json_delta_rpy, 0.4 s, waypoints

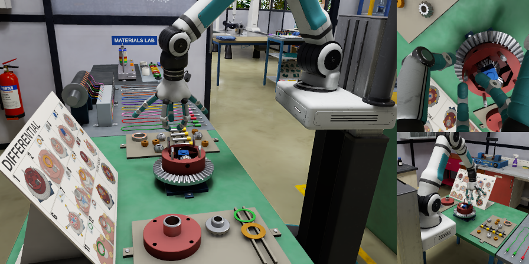R 563 134 165, 2 -15 -99, -15 98 -15, 41, tips 0 -29 147, 112 -36 130, 17 23 147, -17 23 147, -112 -37 129. Base. Camera 565 1079 513, -8 -92 -37, -100 8 2

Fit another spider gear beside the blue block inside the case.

{"arm": {"position": {"x": 41.4, "y": -106.0, "z": -48.7}, "rotation": {"roll": -9.2, "pitch": -1.4, "yaw": 0.8}, "thumb": {"thumb_x": 0.0, "thumb_y": -0.1, "thumb_z": 0.0}, "index": {"index_x": -0.3, "index_y": 0.2, "index_z": 0.8}, "middle": {"middle_x": 0.0, "middle_y": 0.2, "middle_z": 0.0}, "ring": {"ring_x": 0.0, "ring_y": 0.2, "ring_z": 0.0}, "little": {"little_x": 0.3, "little_y": 0.3, "little_z": 0.4}}, "base": {"forward": -0.1, "left": 0.2, "turn_left": 0.0}}
